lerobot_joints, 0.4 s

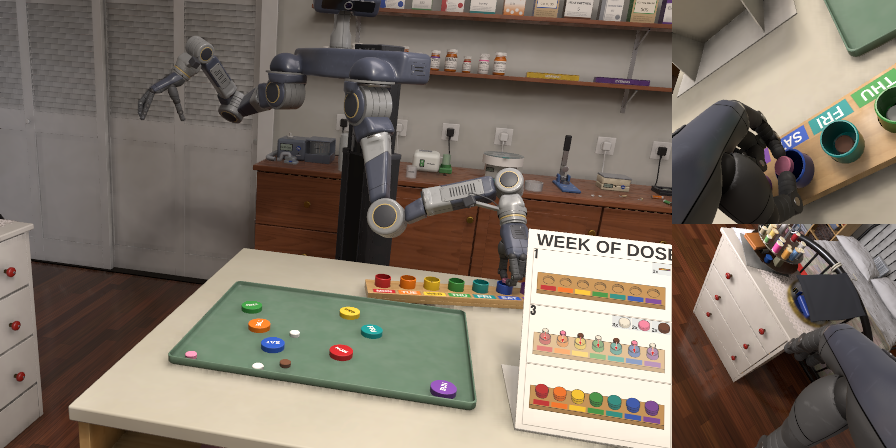R joints 80 78 -53 115 68 -100 36, 419 -369 1101, 0 0 -100, 97 -26 0, 96, tips 15 -12 123, 21 106 124, 4 106 125, -13 107 122, -28 104 102. L joints 87 31 44 86 13 -96 -67, -24 638 840, 0 0 -100, -52 -86 0, 6, tips 18 -32 106, 18 -61 108, 6 -45 64, -10 -42 58, -22 -41 52. Torso joints 577. Base. Camera 1013 1368 1290, -57 -77 -27, -81 58 7
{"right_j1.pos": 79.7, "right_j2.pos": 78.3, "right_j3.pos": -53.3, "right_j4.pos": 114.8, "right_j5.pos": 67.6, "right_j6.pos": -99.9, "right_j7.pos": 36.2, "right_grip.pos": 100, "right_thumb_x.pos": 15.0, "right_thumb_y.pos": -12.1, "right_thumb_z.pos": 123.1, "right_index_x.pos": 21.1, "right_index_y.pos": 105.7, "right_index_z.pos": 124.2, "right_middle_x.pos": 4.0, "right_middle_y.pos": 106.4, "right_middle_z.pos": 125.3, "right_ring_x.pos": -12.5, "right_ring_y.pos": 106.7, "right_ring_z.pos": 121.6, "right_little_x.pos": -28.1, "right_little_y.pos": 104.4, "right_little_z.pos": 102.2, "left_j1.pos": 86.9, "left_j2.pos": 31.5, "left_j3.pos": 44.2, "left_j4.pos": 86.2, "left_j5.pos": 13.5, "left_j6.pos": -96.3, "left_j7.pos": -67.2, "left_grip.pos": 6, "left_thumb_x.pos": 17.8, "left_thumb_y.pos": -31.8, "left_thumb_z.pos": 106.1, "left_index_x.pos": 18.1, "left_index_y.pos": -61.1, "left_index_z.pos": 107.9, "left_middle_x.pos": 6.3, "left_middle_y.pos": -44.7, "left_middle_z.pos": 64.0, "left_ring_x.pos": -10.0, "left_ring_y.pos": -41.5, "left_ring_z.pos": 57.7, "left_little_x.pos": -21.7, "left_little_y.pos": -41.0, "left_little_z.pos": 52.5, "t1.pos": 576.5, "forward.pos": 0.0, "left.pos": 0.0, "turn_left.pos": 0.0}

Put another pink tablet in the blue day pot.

{"right_j1.pos": 79.7, "right_j2.pos": 78.3, "right_j3.pos": -53.3, "right_j4.pos": 114.8, "right_j5.pos": 67.5, "right_j6.pos": -99.9, "right_j7.pos": 36.2, "right_grip.pos": 100, "right_thumb_x.pos": 14.9, "right_thumb_y.pos": -12.0, "right_thumb_z.pos": 123.1, "right_index_x.pos": 21.1, "right_index_y.pos": 105.6, "right_index_z.pos": 124.3, "right_middle_x.pos": 3.9, "right_middle_y.pos": 106.3, "right_middle_z.pos": 125.3, "right_ring_x.pos": -12.6, "right_ring_y.pos": 106.7, "right_ring_z.pos": 121.6, "right_little_x.pos": -28.2, "right_little_y.pos": 104.3, "right_little_z.pos": 102.2, "left_j1.pos": 87.0, "left_j2.pos": 31.6, "left_j3.pos": 44.1, "left_j4.pos": 86.0, "left_j5.pos": 13.4, "left_j6.pos": -96.0, "left_j7.pos": -67.3, "left_grip.pos": 3, "left_thumb_x.pos": 17.5, "left_thumb_y.pos": -33.0, "left_thumb_z.pos": 104.8, "left_index_x.pos": 18.5, "left_index_y.pos": -56.5, "left_index_z.pos": 105.9, "left_middle_x.pos": 6.3, "left_middle_y.pos": -44.8, "left_middle_z.pos": 64.0, "left_ring_x.pos": -10.0, "left_ring_y.pos": -42.5, "left_ring_z.pos": 56.7, "left_little_x.pos": -21.3, "left_little_y.pos": -41.1, "left_little_z.pos": 52.4, "t1.pos": 576.6, "forward.pos": 0.0, "left.pos": 0.0, "turn_left.pos": 0.0}
